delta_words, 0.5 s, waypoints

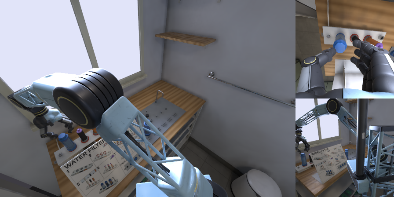R -526 593 398, 4 100 5, 68 -7 73, 56, tips 0 -39 176, 30 31 177, 0 41 179, -30 31 177. Base. Camera 1637, 0 64 77, 100 0 0

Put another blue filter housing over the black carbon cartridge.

R right 143 up 99 away 96 ccw 34 close 4t500500500i500505500m500497499r500505500 B500500500
